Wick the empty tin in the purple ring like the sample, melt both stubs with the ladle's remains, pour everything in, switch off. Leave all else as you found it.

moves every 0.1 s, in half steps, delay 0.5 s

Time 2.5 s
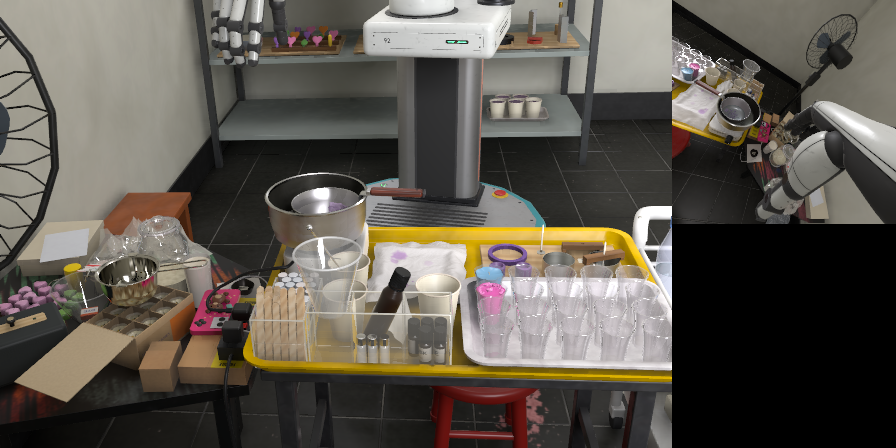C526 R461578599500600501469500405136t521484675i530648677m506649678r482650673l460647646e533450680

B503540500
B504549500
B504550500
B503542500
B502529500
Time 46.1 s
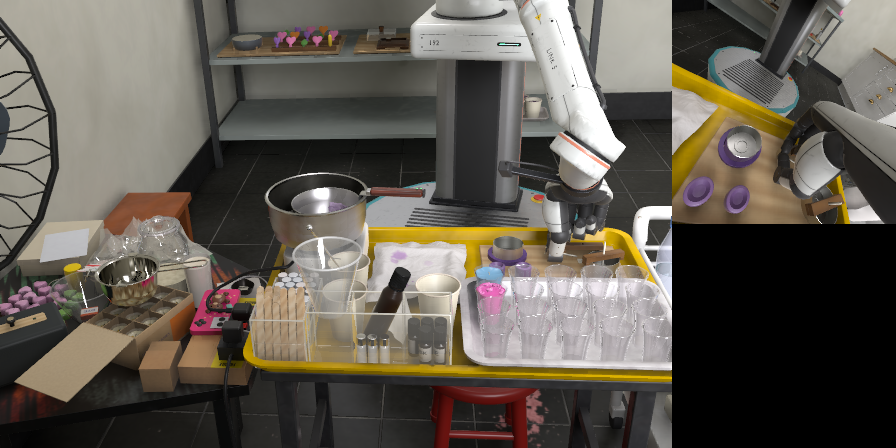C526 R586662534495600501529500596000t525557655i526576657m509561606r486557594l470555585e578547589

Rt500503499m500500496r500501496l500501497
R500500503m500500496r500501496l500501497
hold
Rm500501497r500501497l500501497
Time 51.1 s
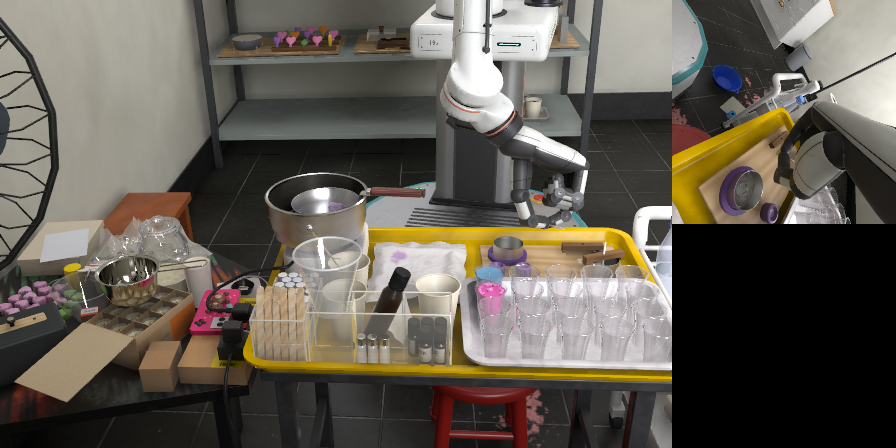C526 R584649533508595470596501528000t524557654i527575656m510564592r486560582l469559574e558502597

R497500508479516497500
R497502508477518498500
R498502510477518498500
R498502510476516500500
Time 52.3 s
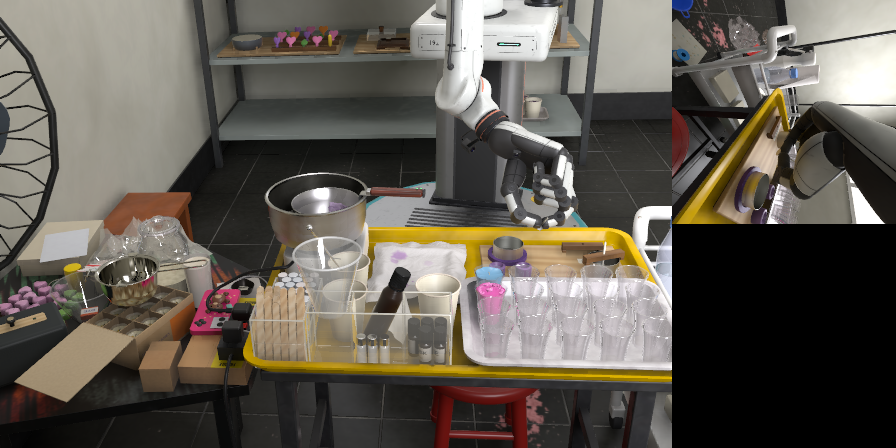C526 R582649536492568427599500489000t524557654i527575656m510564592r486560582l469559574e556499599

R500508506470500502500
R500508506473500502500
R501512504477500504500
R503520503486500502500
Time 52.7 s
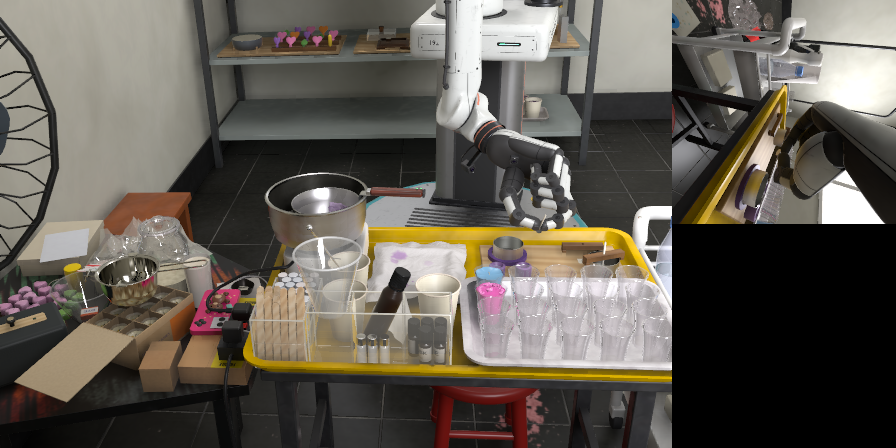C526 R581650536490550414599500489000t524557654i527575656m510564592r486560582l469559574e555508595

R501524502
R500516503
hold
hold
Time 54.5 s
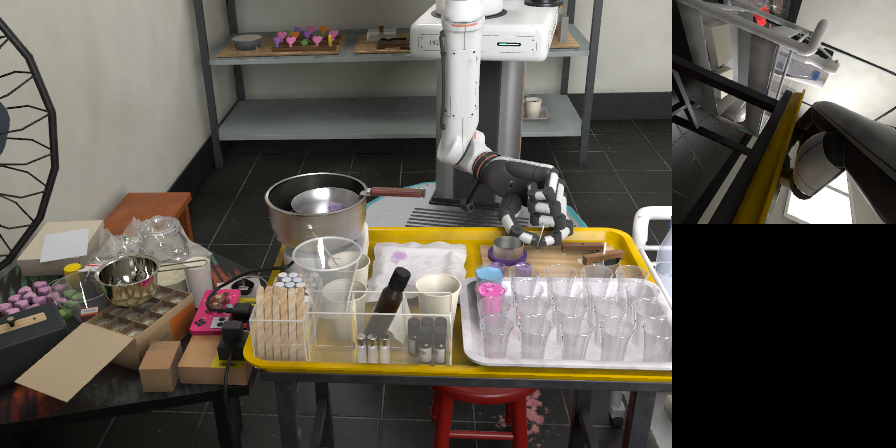C526 R581658536489528405599500488000t524557654i527575656m510564592r486560582l469559574e554531590

hold
hold
hold
hold
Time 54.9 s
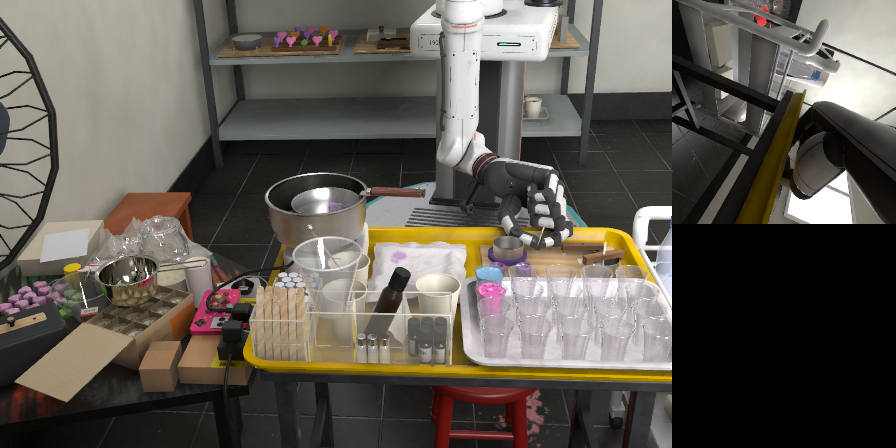C526 R581658537489528405599500488000t524557654i527575656m510564592r486560582l469559574e554532590

hold
Rt502502499
Rt501501500i500499500
Rt500499500i500501500
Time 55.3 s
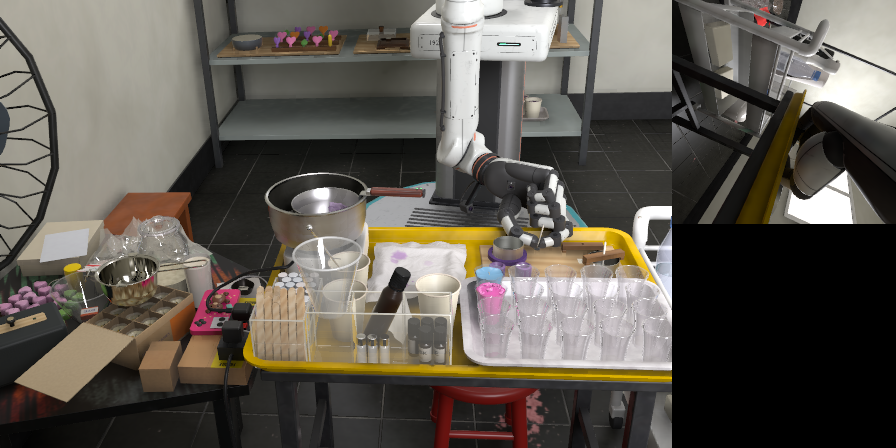C526 R581658537489528405599500488000t524557654i527575656m510564592r486560582l469559574e554532591

hold
Rt500498500i500502500
Rt500497500i500503500
Rt500495500i499505500m500500501r500500501l500500501
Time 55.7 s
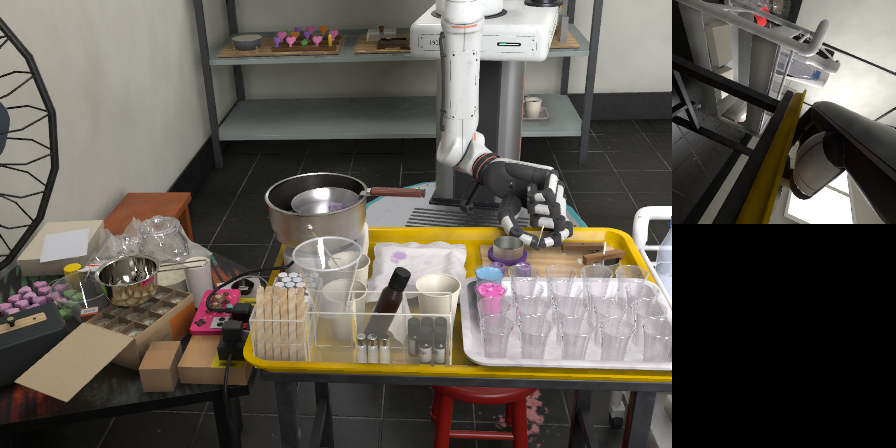C526 R581658537489528405599500488000t524557654i527575656m510564592r486560582l469559574e554532591

Rt500494500i499507500m500499507r500500504l500500503
Rt500496500i499506500m499498510r500500505l501497507
Rr500500505
Rm499500507l500500504
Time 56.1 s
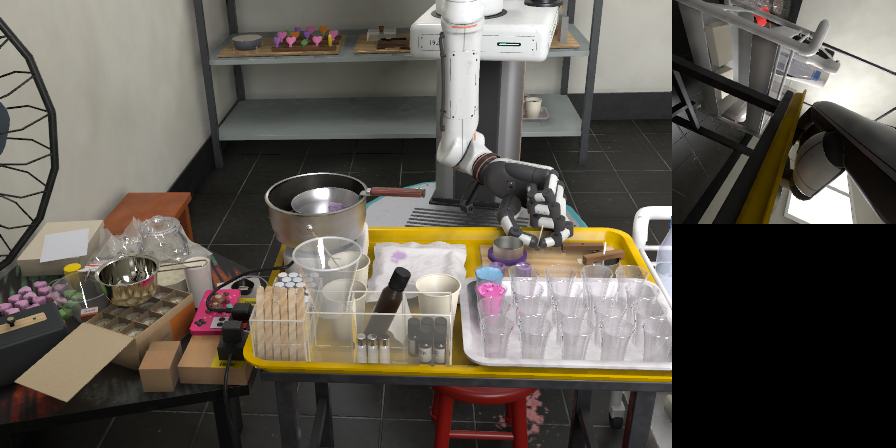C526 R581658537489528405599500488000t524555655i526576657m510564592r486560582l469559574e554532591

Rm500500503r500500503l500500503
Rm500500503r500500503
Rm500500502l501499503
Rr500499502
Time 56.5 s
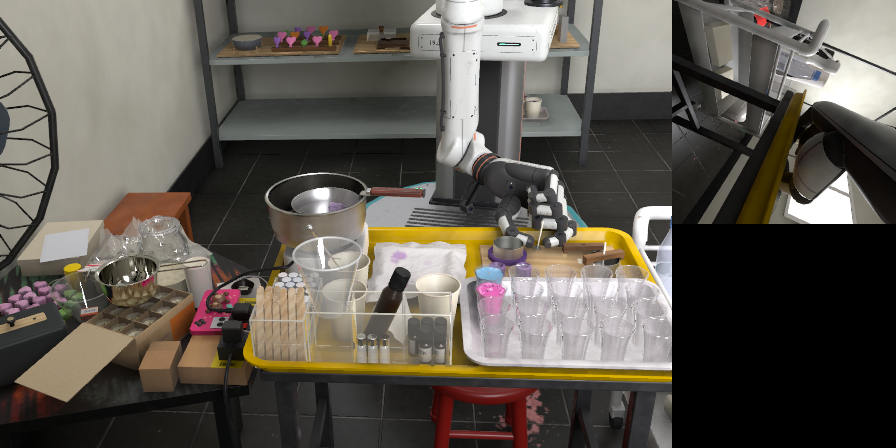C526 R581658537489528405599500488002t524549655i525584657m509562599r486560586l469557579e554532590

hold
Rr500499501
Rr500499501
Rr500499501
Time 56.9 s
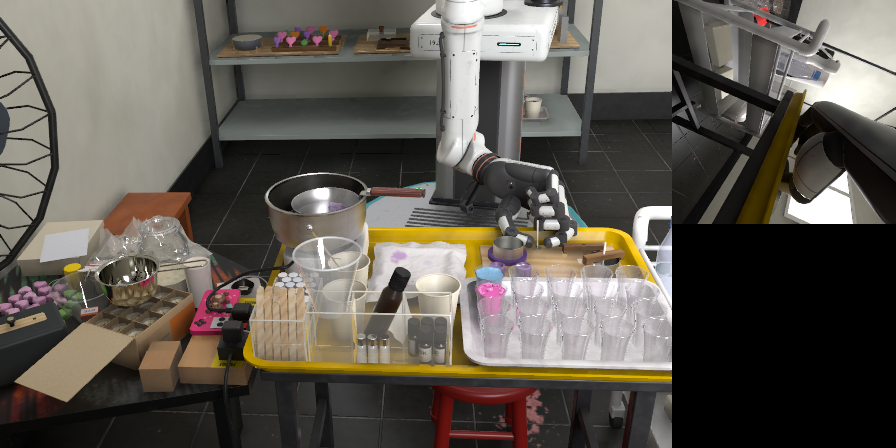C526 R581658537489528405599500488003t524549655i525585657m509561604r486560590l469556583e554532590

Rr500499501
Rr500499501
hold
hold
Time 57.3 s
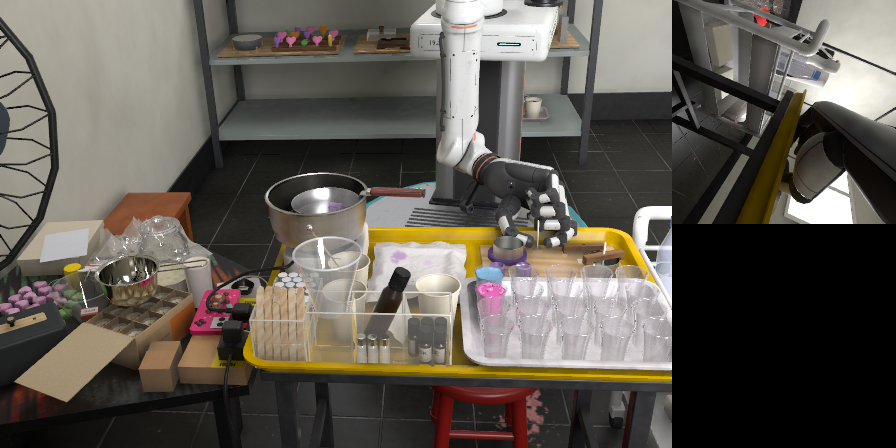C526 R581658537489528405599500488003t524549655i525585657m509561605r486559592l470556584e554532590

hold
hold
hold
hold
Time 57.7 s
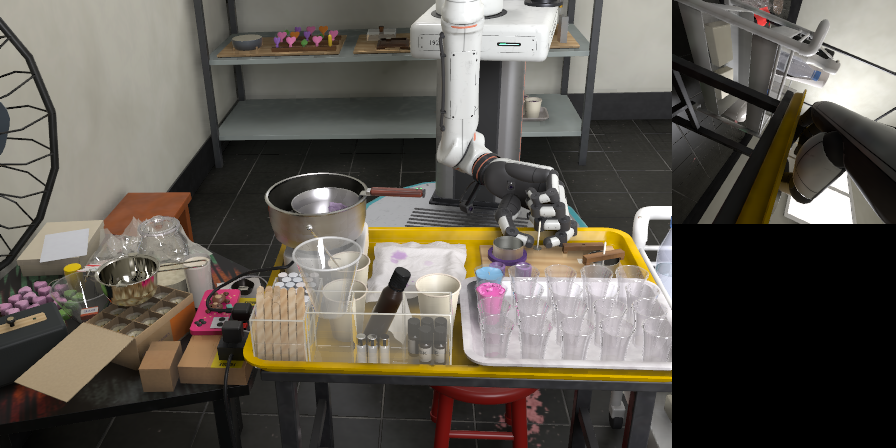C526 R581658537489528405599500488003t524549655i525585657m509561605r486557593l470556584e554532590

hold
hold
hold
hold
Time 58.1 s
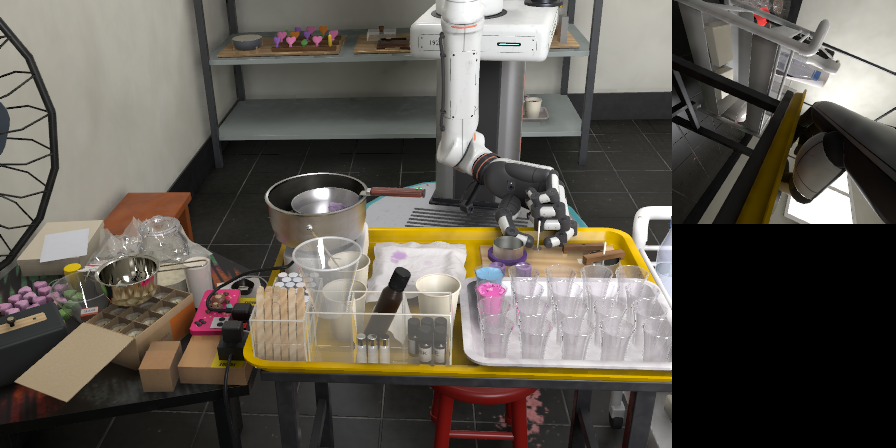C526 R581658537489528405599500488003t524549655i525585657m509561605r486557594l470556584e554532590

hold
hold
hold
R502492514
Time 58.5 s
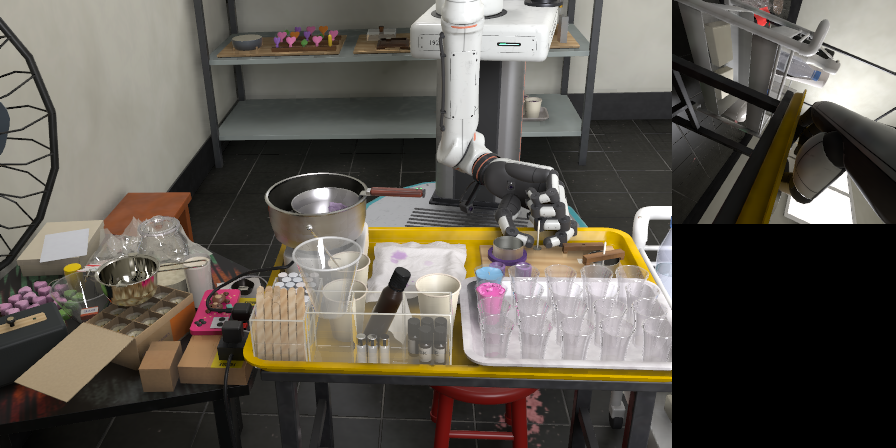C526 R581658537489528405599500488003t524549655i525585657m509561605r486557594l470556584e554532590

R504486529
R503482537
R503480534
R504478529504500499500
R501476520511500498500
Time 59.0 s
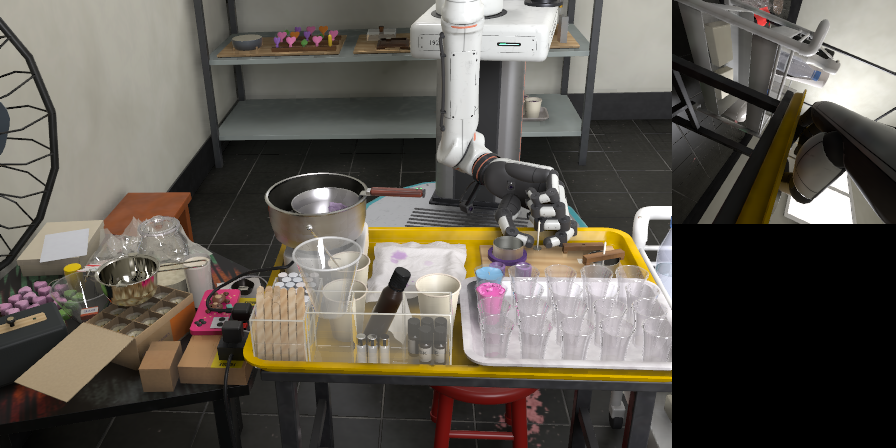C526 R581658537489528405599500488003t524549655i525585657m509561605r486557594l470556585e554532590

R500468513519498497500
R499460508526500496500
R501456507531500497500
R502454506533500495500
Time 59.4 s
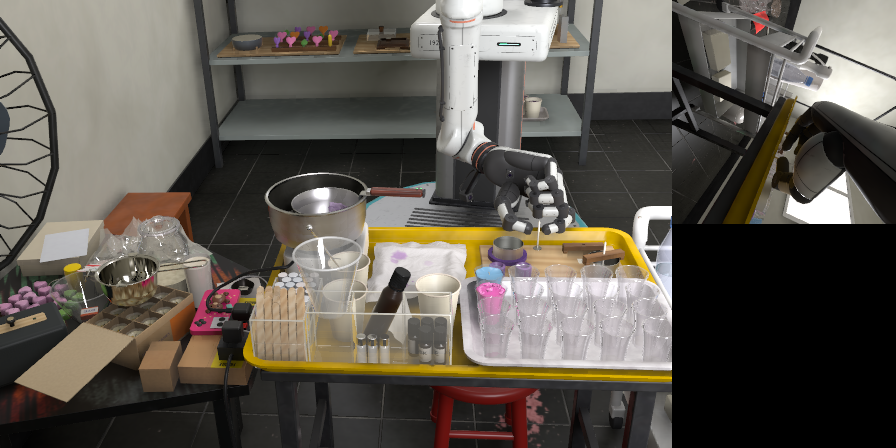C526 R582655544489529405599500488003t524549655i525585657m509561605r486557594l470556585e553529591

R501458504531500497500
R500464503527500498500
R500478503
R498490501504500499500
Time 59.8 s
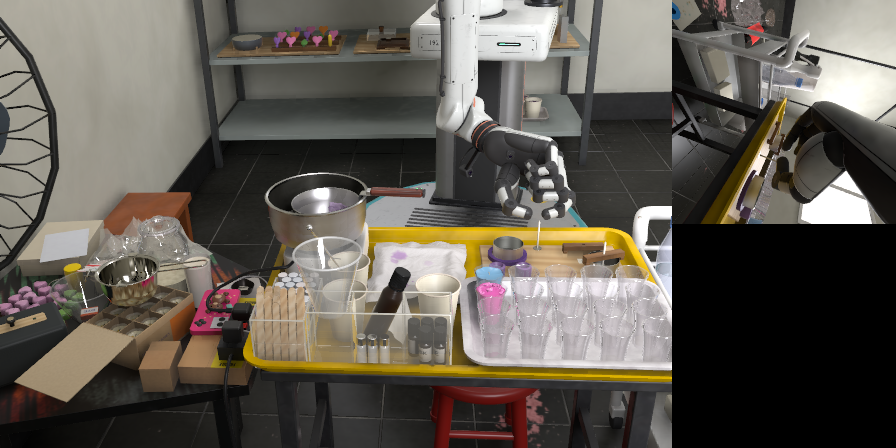C526 R582648547490543410599500489003t524549655i525585657m509561605r486557594l470556585e553516593

hold
hold
hold
Rt500495506i498506508
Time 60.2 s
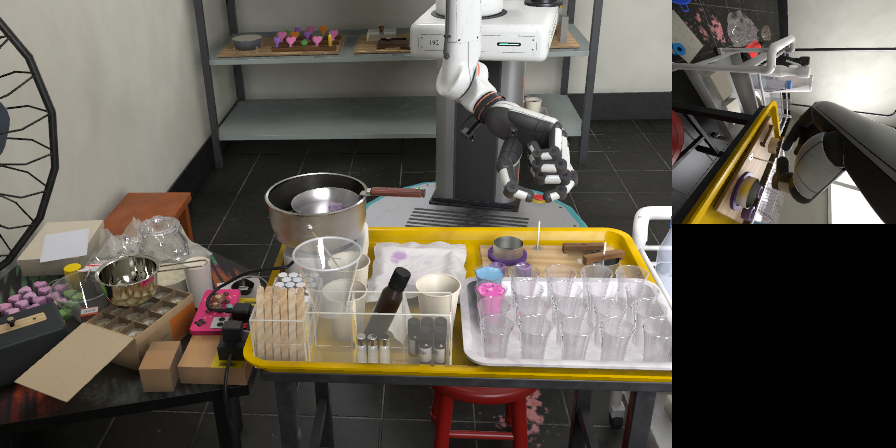C526 R583641548491561421599500489003t524549655i525585657m509561605r486557594l470556585e556496601

Rt500478518i496526519
Rt501460522i495548520
Rt499449515i497549511
Rt500459504i501531502
Rt497476498i501516497
Rt498489497i501507498
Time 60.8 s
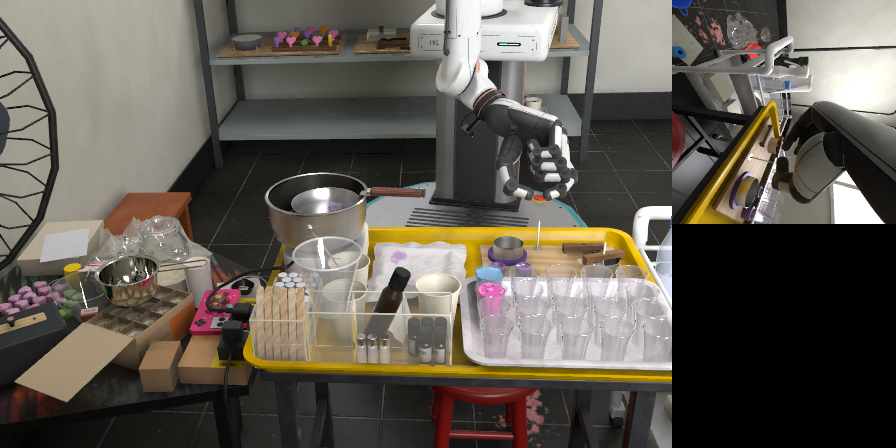C526 R583641548491562422599500489005t524548656i525586659m509561605r486557594l470556585e556494602

hold
hold
hold
hold
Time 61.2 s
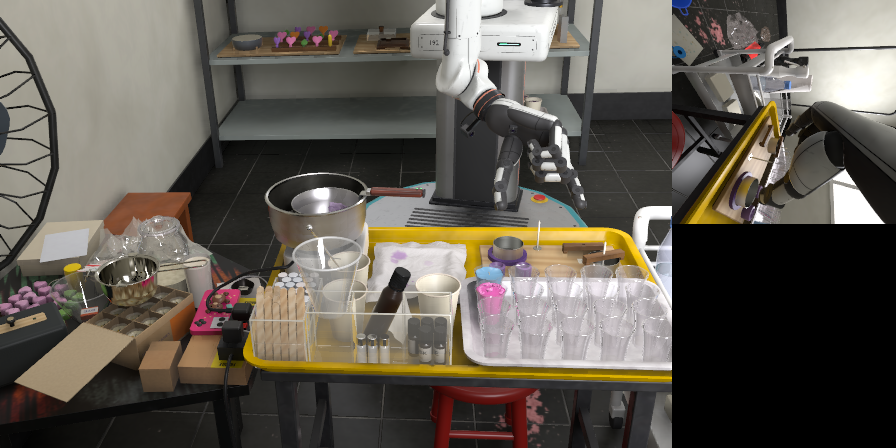C526 R583641548491562422599500489085t524495678i520642678m509561605r486557594l470556585e556494602

hold
hold
hold
R500494500503508495500t500509502i500497501
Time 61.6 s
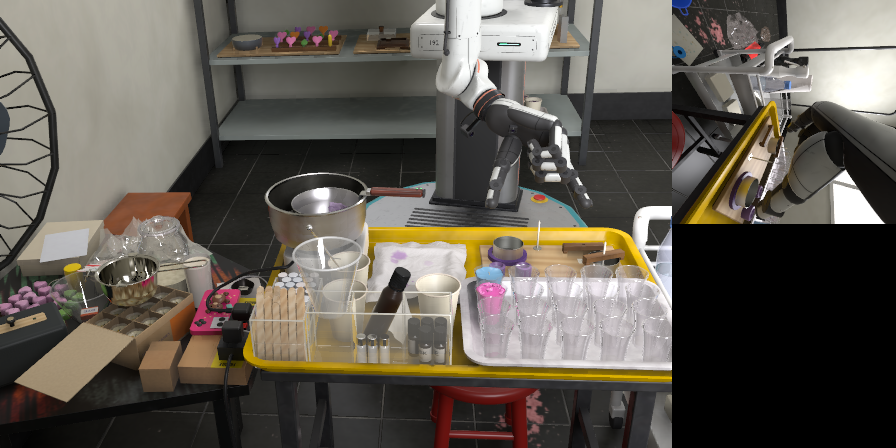C526 R583641548491562422599500489099t522485675i521648676m509561605r486557594l470556585e556494602

R502490499505518490500t500514502i500492502
R502488496505522488500t500517502i500489502
R502488496505522488500t500512500i500490501
R502486496505522488500t499510500i500489500
R500486497505522488500t499510499i500490499
R499486496505522488500t500512500i500490500
R500488494505522488500t500511500i500489500
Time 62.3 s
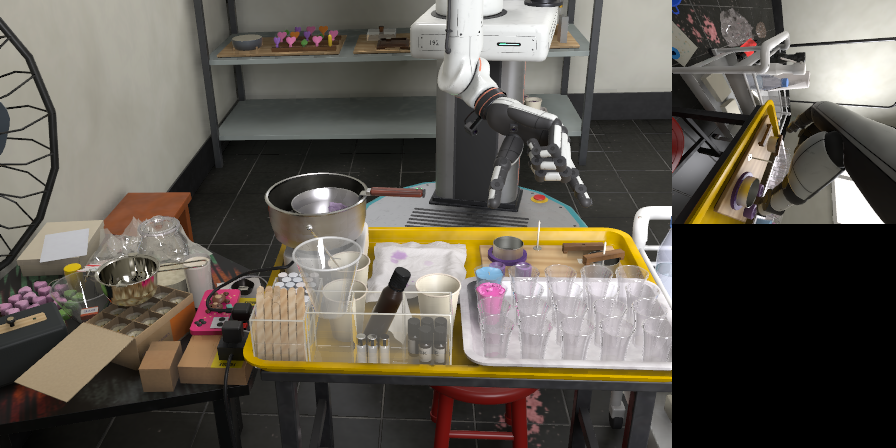C526 R583640548489564424598497483090t522492677i521645677m509561605r486557594l470556585e557493602

R502488496505522488500t500511500i500487500
R502486496506522489500t500509500i500489500
R499486496506522489500t500509500i500489500
R500490494505522488500t500508500i500488500
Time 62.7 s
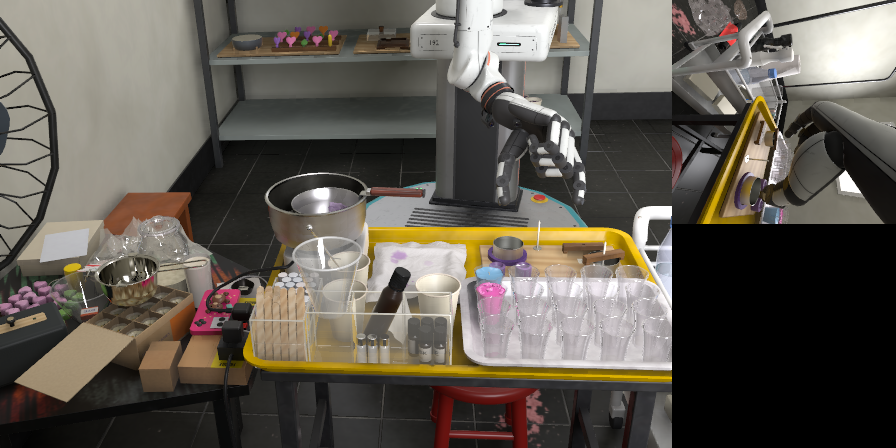C526 R583638547483568429593489466067t521507677i521629678m509561605r486557594l470556585e561491603

R500492494504520489500t500509500i500488500
R500492494504522489500t500509500i500487500
R499494496506522489500t500510500i500488500
R500498494506522489500t500510500i500487500
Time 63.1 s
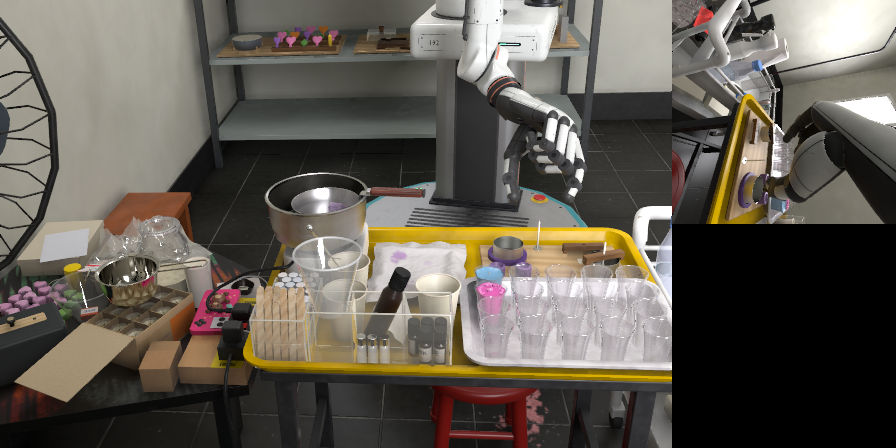C526 R583636546478574436585482451046t521521677i521615678m509561605r486557594l470556585e566488604

R499496493505522488500t500511500i500492500
R500496494505522488500t500509500i500494500
R499496493505522488500t500504500i500496500
R499496496506522489500t500500499
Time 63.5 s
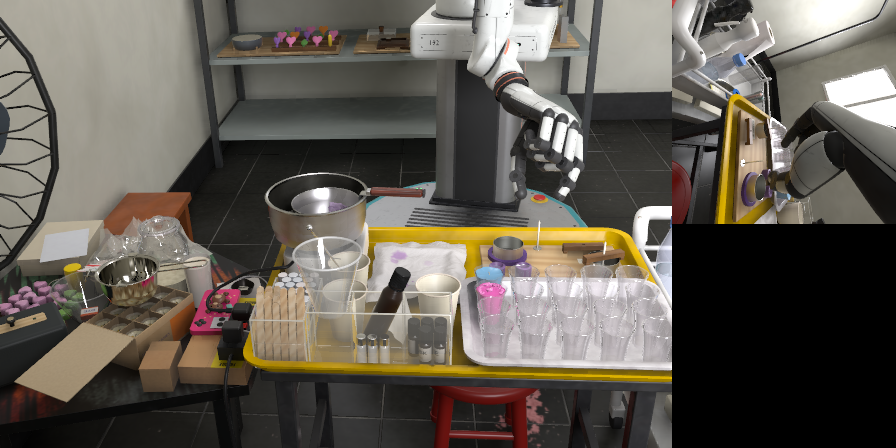C526 R582635545475578443574477437029t521531677i522601678m509561605r486557594l470556585e571486606

R498496494506522489500t500506498i501492498m500500499r500500499l501500499
R499496496505522488500t500502500i500499500m500501500r500500501l501500500
R500496494505520488500
R498496494505522488500m500500501r500500501
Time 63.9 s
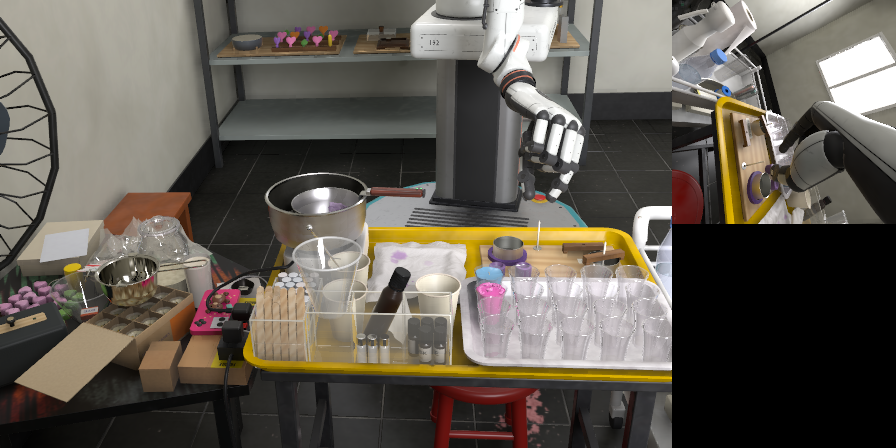C526 R582635543474584451560474424010t521544677i522589679m509561605r486557594l470556585e575484607

R498496494506522489500
R498496494506522489500
R498496494506522489500
R498496494505522488500
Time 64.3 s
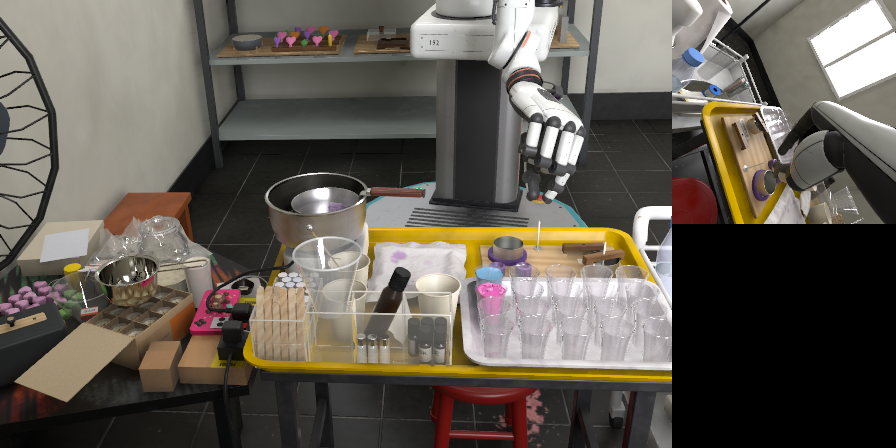C526 R582635542475588460544473414003t521548676i523583678m509562605r486557593l470556584e578482609

R499496493505522488500
R499496493506522489500
R498496494506520489500
R496498495505522488500
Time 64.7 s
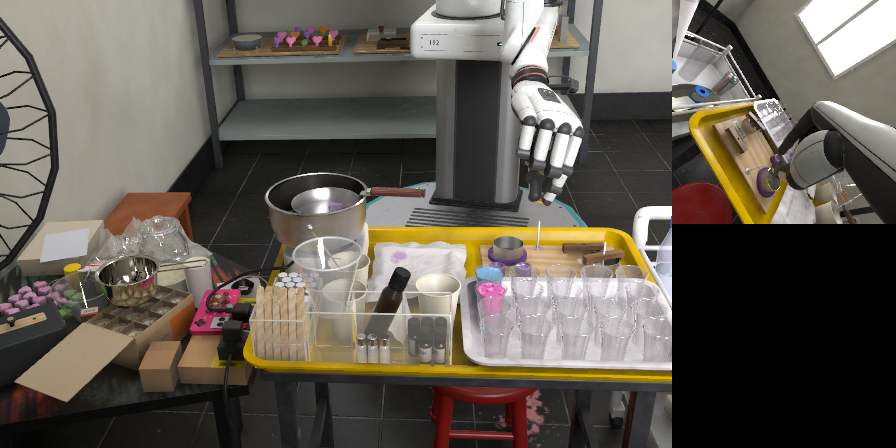C526 R582635541477592468527474407006t521547677i522586679m509562606r486557594l470556585e580481610

R496502495505522488500
R497504497506522489500
R497508497506522489500
R499512498505522488500
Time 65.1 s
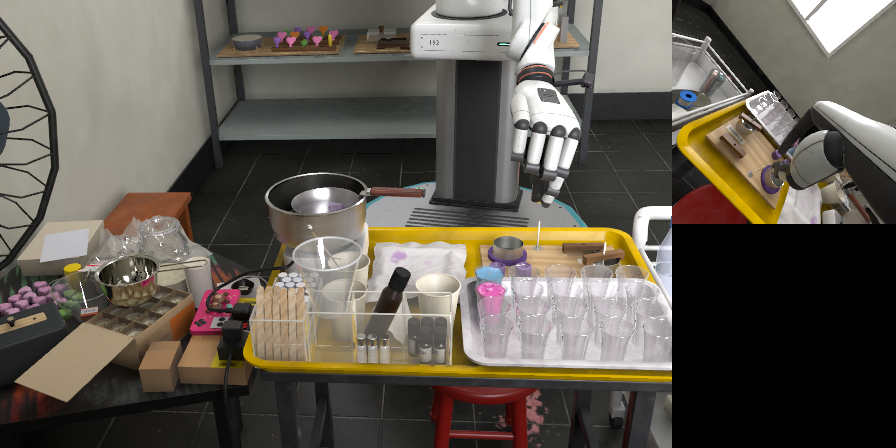C526 R582635540482595476509477403006t521547677i522586679m509562606r486557594l470556585e582479612

R497516500505520488500
R497516500506520489500
R497514500505518490500
R498510501503514492500
